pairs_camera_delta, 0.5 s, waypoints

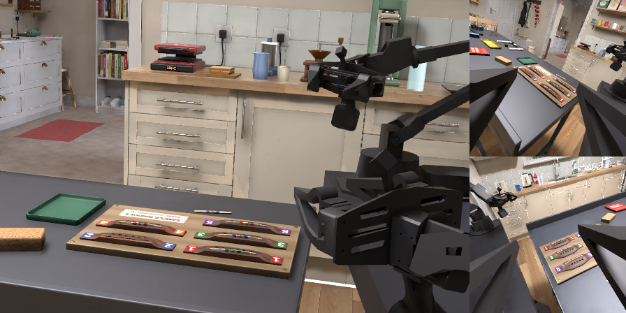R 168 -120 1089, -51 33 -80, -86 -24 45, 66. L 95 37 604, -50 -20 84, 86 -11 49, 66. Camera 382, 6 -97 -24

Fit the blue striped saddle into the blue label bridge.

R: position x=-38 y=+33 z=-45 rotation rx=+29.1 ry=-23.8 rz=-6.2 | L: position x=+0 y=+1 z=+0 rotation rx=+0.0 ry=+0.1 rz=-0.2
